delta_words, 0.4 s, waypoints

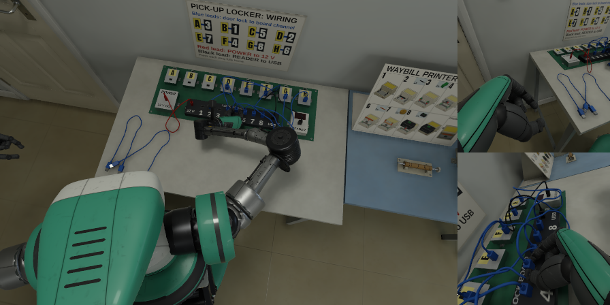R 32 1006 527, 16 59 79, 96 9 -26, 2, tips 14 35 124, 16 59 126, 7 45 62, -10 43 56, -22 42 51. L -723 846 291, 60 79 -9, -21 6 -98, 9, tips 15 -29 124, 15 -64 126, 7 -43 74, -10 -40 66, -21 -39 59. Base. Camera 1061, 0 95 32, 100 0 0

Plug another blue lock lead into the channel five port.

R left 5 down 14 away 1 ccw 1 close 2t505534484i506465481m500500501r500499500l500500500 L away 1 open 1t500500500i501499500m500500500r500500500l501500500 B500500500
